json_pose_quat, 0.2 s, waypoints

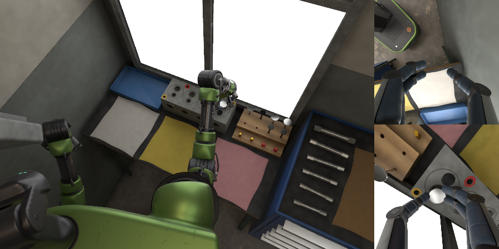R 606 -385 132, 1 3 -100, -26 97 3, 25, tips 0 -22 145, 12 19 146, -12 21 146. L 469 268 164, 0 0 -100, 76 64 0, 40, tips 0 29 146, 12 -28 147, -12 -28 147. Base. Camera -28 -263 1247, 44 4 -90, -6 -100 -7
{"right": {"position": [0.606, -0.385, 0.132], "rotation": [0.008, -0.130, 0.991, 0.014], "gripper": 0.025, "thumb": [0.000, -0.022, 0.145], "index": [0.012, 0.019, 0.146], "middle": [-0.012, 0.021, 0.146]}, "left": {"position": [0.469, 0.268, 0.164], "rotation": [0.000, 0.421, 0.907, 0.000], "gripper": 0.040, "thumb": [0.000, 0.029, 0.146], "index": [0.012, -0.028, 0.147], "middle": [-0.012, -0.028, 0.147]}, "base": [0.000, 0.000, 0.000]}

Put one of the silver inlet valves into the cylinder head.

{"right": {"position": [0.606, -0.385, 0.128], "gripper": 0.010, "thumb": [0.000, -0.008, 0.141], "index": [0.012, 0.008, 0.143], "middle": [-0.012, 0.008, 0.142]}}
